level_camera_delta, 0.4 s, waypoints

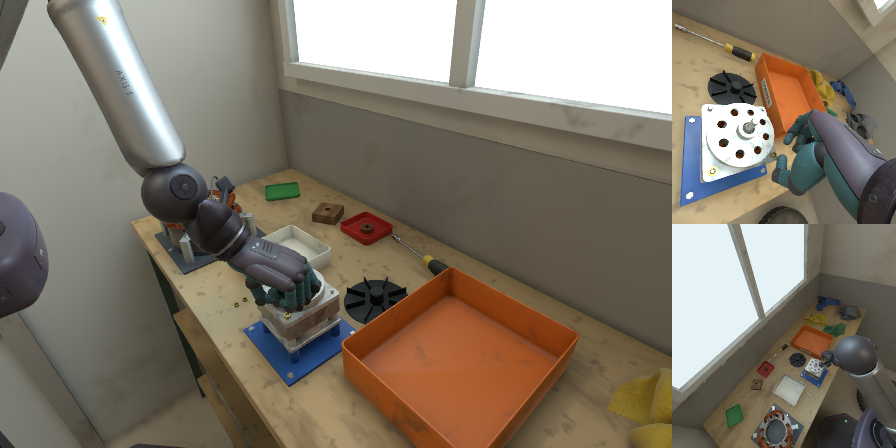R -96 405 435, 0 100 0, 100 0 -1, 9, tips 18 30 106, 18 64 108, 7 44 74, -10 40 66, -21 39 59. Base. Camera 1360, -3 51 86, 100 5 0

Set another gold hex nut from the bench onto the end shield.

R498478503500501500499t500500500i500500499m500500499r500500500l500500500 B500500500
